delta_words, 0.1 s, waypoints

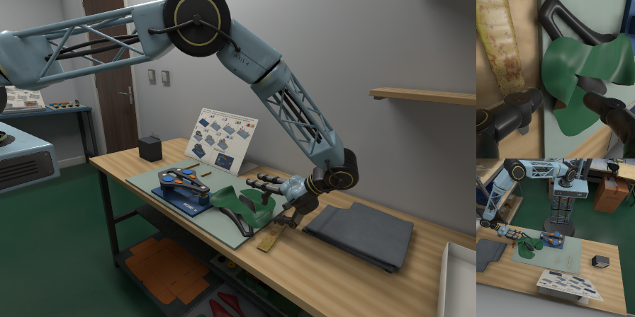R 137 448 688, -48 77 43, -56 -64 52, 46, tips 0 -27 176, 30 124 158, 0 42 178, -30 125 157. Base. Camera 514, 1 36 93, 100 -4 0

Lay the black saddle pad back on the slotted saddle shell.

R right 2 away 2 ccw 1 open 1t500500500i500501499m500500500r500499501 B500500500
